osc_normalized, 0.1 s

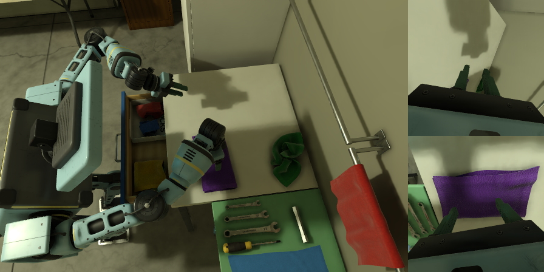R 653 -14 190, 4 -7 -100, -18 98 -7, 86. L 569 287 248, 81 0 -59, 59 0 81, 30. Base. Camera 558 -415 1212, 6 44 -90, 99 -16 -1

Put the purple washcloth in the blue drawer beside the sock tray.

[0.011, 0.022, -0.014, 0.028, 0.020, -0.065, -0.57, 0.002, 0.029, 0.010, -0.001, -0.009, -0.001, 0.45, 0.000, 0.000, 0.000]
